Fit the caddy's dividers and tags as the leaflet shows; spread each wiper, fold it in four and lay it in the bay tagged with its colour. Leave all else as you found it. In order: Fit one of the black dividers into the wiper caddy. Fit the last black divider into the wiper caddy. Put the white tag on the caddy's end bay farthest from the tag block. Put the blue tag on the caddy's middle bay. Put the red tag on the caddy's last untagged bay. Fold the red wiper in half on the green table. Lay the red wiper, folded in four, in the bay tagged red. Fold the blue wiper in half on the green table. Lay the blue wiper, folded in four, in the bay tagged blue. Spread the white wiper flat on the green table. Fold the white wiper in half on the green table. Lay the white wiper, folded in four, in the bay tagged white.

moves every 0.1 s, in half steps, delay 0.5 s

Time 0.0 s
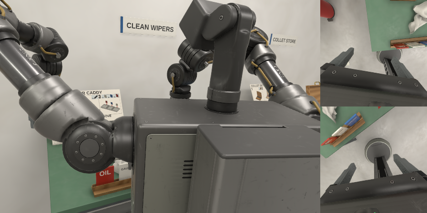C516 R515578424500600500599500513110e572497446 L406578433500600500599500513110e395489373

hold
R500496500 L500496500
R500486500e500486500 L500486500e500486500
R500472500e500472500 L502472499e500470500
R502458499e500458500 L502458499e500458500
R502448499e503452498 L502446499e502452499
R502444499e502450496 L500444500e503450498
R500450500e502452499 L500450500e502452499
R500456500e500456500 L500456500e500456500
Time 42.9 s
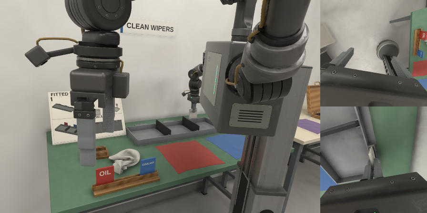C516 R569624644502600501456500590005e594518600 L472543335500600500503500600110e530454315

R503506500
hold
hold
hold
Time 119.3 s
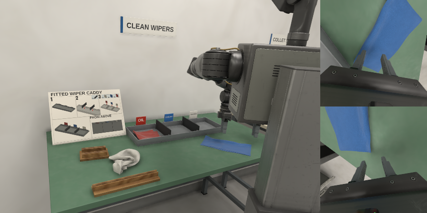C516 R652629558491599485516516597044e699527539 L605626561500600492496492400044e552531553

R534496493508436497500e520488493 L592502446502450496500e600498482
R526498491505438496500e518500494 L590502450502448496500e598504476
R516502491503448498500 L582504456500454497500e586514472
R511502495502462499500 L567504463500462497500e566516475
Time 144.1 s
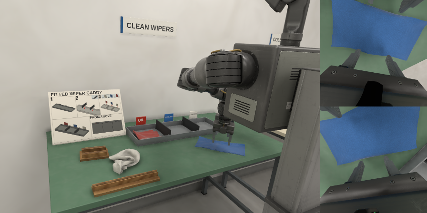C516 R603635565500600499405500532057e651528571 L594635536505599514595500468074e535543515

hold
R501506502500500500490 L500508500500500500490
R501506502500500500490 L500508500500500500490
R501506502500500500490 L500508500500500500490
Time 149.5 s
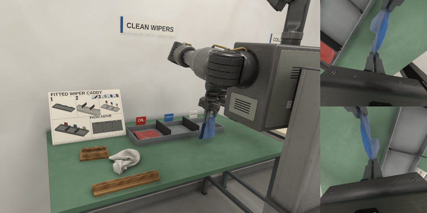C516 R585604570484599503424486563004e653510571 L567604548494599516576515437004e522512516

R432508579523516515500e451516484 L423510591523516515500
R436512586525510514500 L428512594525510514500
R440514591524506512500 L435514594525506514500
R443518588524506512500 L438518592524506512500e507530507
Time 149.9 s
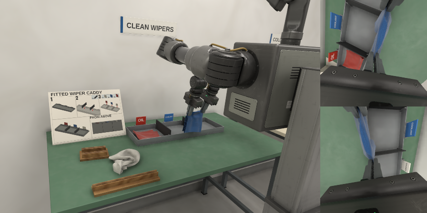C516 R568601578475594522447468578004e643512569 L545601562489594531554532422004e509508511

R448522582524504512500 L445524584523504511500
R457530571523502511500 L454528573521502509500
R472540547517502507500 L471540548516502508500
R488548524511502505500 L486548525512500506500
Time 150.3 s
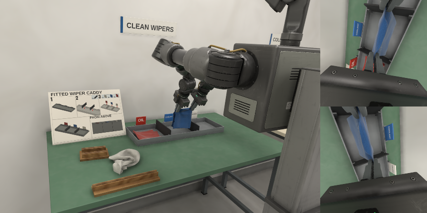C516 R554603594470587539459451577004e632515566 L529602581484587547541549423004e504511509

R504554495 L504554495504500502500
R517554473499498498500 L517554473
R525554460495498496500e512522503 L525554457495500496500
R526554454492500496500e508518501 L525554452492500496500
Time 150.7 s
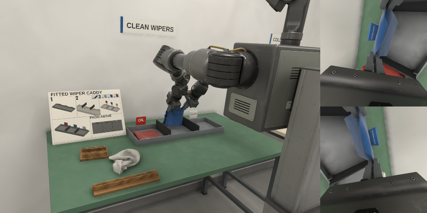C516 R544608610465578552466438570004e624524563 L519607597479578559535562430004e506518510

R526554451490500493500 L525554452488500494500
R526552454487500492500 L525552452488498494500
R525552457485500493500 L524552455485498493500
R524550458484500492500 L522548459484500492500
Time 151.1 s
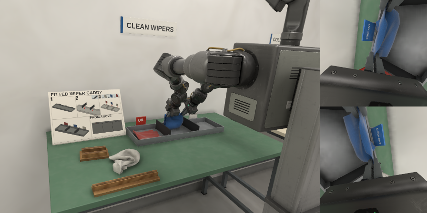C516 R545618608465577554466436569004e623532561 L520618595479576561534564431004e507527510

R522544462484500492500 L521546460484500492500
R517540465484500492500 L517540465484500492500
R513530473488500494500 L513532473488500494500
R507520483492500496512 L507518483492500496512
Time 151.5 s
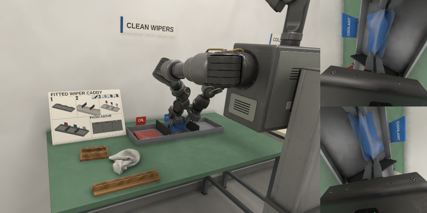C516 R550629599468582547464443574004e625536561 L525629586482582555537557427004e506532509

R504510492
R503502498499500498500 L502504496497500500500
hold
hold
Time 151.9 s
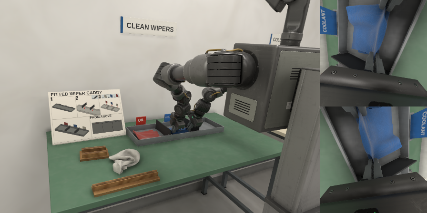C516 R554638591472588538461454579004e625541560 L529638578487588545540547421004e507537508

hold
hold
hold
hold
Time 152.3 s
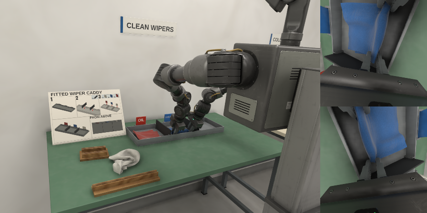C516 R555640589473590536460456581016e625543559 L529640576487589543540544420016e507539508

hold
hold
hold
hold
hold
R500500500
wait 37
R505484494 L503484493
R511466487 L504468485
R516440478e525452524 L507444475
R525424470e527440527 L509426464e471438494
R533414464499500498500e532432527 L509418454
R545416463498500497540 L500420446497500500528
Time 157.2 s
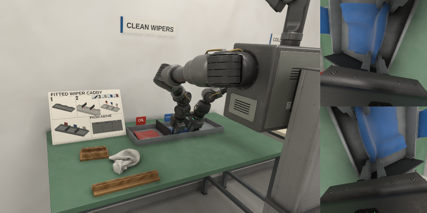C516 R555640589473590536460456581016e625543559 L529639576487590543540544420016e507539508

R566422462493500493540 L482432431493500497500
R589434460489500491540 L460448418490500497500
R612450461483502487538 L440470403488500497500
R629462463479502485500e591454523 L426486395485498496500e421474432
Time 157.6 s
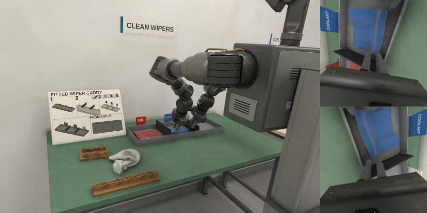C516 R559627585473589536460456580016e630534564 L531627571488589543540544420016e502531507

R635468464479502485500e596456517 L419496391484498495500e418478421
R636468463478500484500 L417500392484500495500e422480413
R636470463478500484500 L416502391484500495500
R637470465478500484500 L416500391484500495500
